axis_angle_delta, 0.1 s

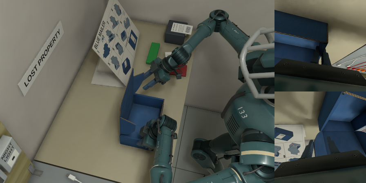R 501 -146 141, 64 31 -70, -45 90 -1, 44. L 457 104 58, 47 0 -88, 0 100 0, 9. Base. Camera 332 637 1150, 15 -58 -80, -97 -25 0

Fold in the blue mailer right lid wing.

right position: -1.9 3.2 -0.4; rotation: 0.29 0.49 0.82 1.2; gripper: 4.4
left position: -0.1 -0.2 -0.5; rotation: -0.16 0.19 -0.97 1.0; gripper: 0.6
base: 0.0 0.0 0.0
